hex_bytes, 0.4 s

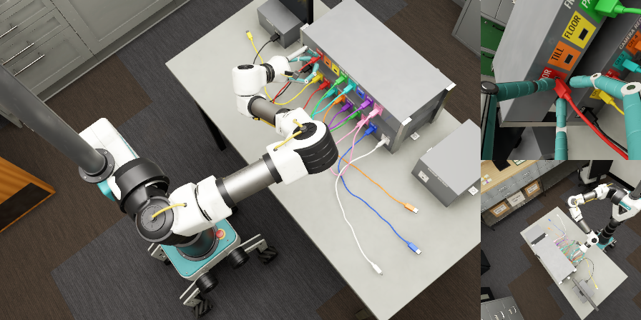R 44 1249 836, 68 52 51, -42 85 -31, 24, tips 0 -15 197, 17 11 199, -17 11 199. Base. Camera 1428, -14 92 37, 99 15 0

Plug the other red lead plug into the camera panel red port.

7F989A7869AD8077F2EBC8008388017BF7D57FB83C7D47FB800800800
